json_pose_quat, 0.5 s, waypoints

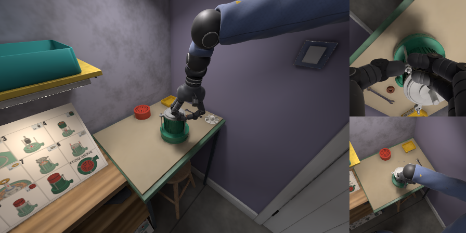R 621 -139 161, 10 9 -99, 11 99 10, 5, tips 0 -15 159, 15 9 158, -15 17 163. Base. Head -8 36. Camera 141 -18 536, 80 -12 -59, -15 -99 0
{"arm": {"position": [0.621, -0.139, 0.161], "rotation": [0.049, 0.057, 0.996, 0.046], "gripper": 0.005, "thumb": [0.000, -0.015, 0.159], "index": [0.015, 0.009, 0.158], "middle": [-0.015, 0.017, 0.163]}, "base": [0.000, 0.000, 0.000], "head": [-0.147, 0.632]}

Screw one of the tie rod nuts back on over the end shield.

{"arm": {"position": [0.624, -0.145, 0.161], "rotation": [0.066, -0.395, 0.916, 0.019], "gripper": 0.012, "thumb": [0.000, -0.018, 0.159], "index": [0.015, 0.016, 0.159], "middle": [-0.015, 0.017, 0.160]}, "head": [-0.145, 0.632]}
